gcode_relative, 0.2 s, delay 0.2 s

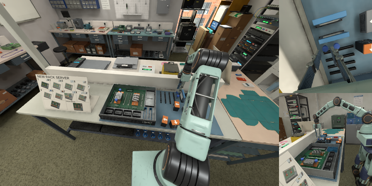R 611 -245 93, 0 0 -100, -99 14 0, 35. Base. Head -1 47. Camera 0 133 697, 68 -1 -73, -2 -100 0

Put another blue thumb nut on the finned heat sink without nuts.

G4 P0
